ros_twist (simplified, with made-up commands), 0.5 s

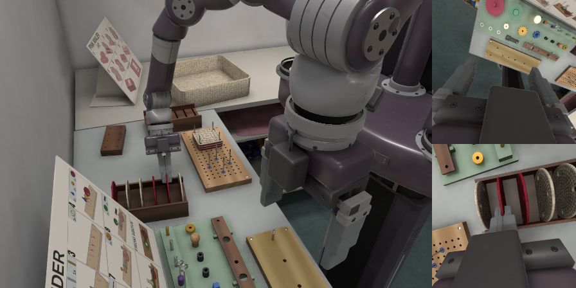R 392 -319 83, 16 48 -86, 95 -32 0, 4. L 429 198 419, 0 0 -100, 0 -100 0, 94. Base. Camera 651 378 718, -42 -70 -58, -86 51 1

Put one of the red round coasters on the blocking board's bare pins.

right_twist: {linear: {x: 0.001, y: -0.001, z: 0.150}, angular: {x: 0.00, y: 0.00, z: 0.00}}
right_gripper: {position: 0.000}
left_twist: {linear: {x: 0.000, y: 0.000, z: 0.000}, angular: {x: 0.00, y: 0.00, z: 0.00}}
left_gripper: {position: 0.094}
cmd_vel: {linear: {x: 0.000, y: 0.000}, angular: {z: 0.000}}
